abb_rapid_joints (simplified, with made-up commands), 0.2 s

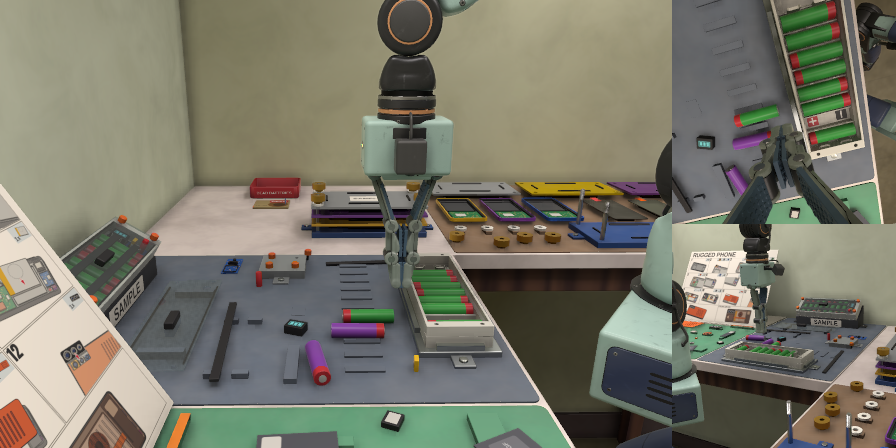R joints -51 5 -16 125 2 50 82, 316 206 902, 0 0 -100, -75 -66 0, 0. Torso joints 251. Base. Camera -9 705 1146, 62 -72 -30, -76 -65 0
MoveAbsJ [-51.0,5.0,-16.1,125.4,2.0,50.0,82.1], v10, fine, tool0;
g_MoveTo 0.0;
Set_torso [250.9];
Set_base [0.0,0.0,0.0];

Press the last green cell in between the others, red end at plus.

MoveAbsJ [-51.1,9.7,-18.6,120.1,4.1,50.7,78.7], v200, fine, tool0;
g_MoveTo 0.2;
Set_base [-0.1,0.0,0.0];
